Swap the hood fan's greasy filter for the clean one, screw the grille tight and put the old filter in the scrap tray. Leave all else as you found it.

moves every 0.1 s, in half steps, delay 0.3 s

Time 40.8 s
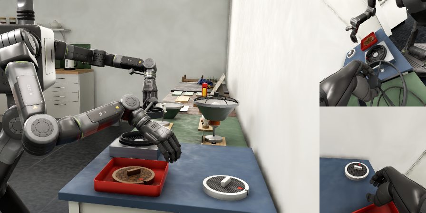C511 R514592495538592511567481428028t515525625i521569626m504568625r488569621l472571609e416565458 L484577638500600500499500600034t514478624i521430625m504428625r487435621l472433609e413517677

R607504480499490498500e565472538
R606506478499492498500 Lt502481495
R596516481499492498500
R584526482499492498500
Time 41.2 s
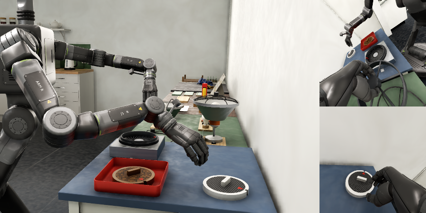C511 R537592490537592514571481433028t515525625i521569626m504568625r488569621l472571609e428561463 L484577638500600500499500600034t514478624i521430625m504428625r487435621l472433609e413518677

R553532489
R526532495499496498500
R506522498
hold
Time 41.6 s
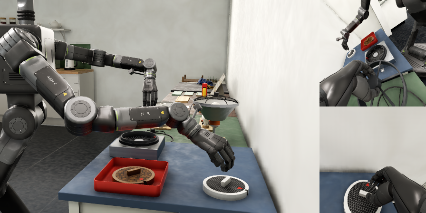C511 R555596487537592516575481437028t515525625i521569626m504568625r488569621l472571609e441554473 L484577638500600500499500600034t515478624i521430625m504428625r487435621l472433609e412518677

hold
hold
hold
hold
